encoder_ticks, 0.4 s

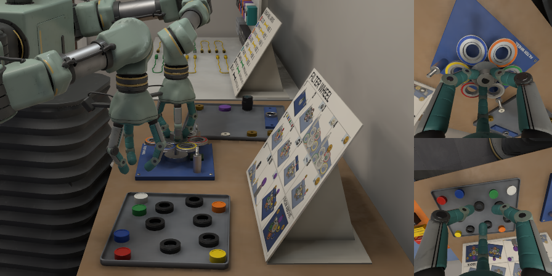R joints 89 64 -77 119 -129 125 131, 412 -329 132, 0 0 -100, 50 87 0, 37, tips 0 -27 146, 23 13 147, -23 13 147. L joints 101 13 -103 108 -111 94 -128, 415 5 79, -1 3 -100, -98 22 1, 24, tips 0 23 146, 14 -8 145, -18 -10 146. Torso joints 337. Base. Camera 753 -1381 573, -17 93 -33, 98 19 1
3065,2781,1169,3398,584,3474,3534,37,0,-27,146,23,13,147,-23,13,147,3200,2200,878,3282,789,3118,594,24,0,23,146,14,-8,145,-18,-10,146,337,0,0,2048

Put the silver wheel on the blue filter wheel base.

3065,2781,1169,3399,584,3474,3534,37,0,-26,147,23,14,147,-23,14,147,3187,2199,869,3284,777,3108,602,9,0,1,135,-7,6,131,7,9,128,337,0,0,2048
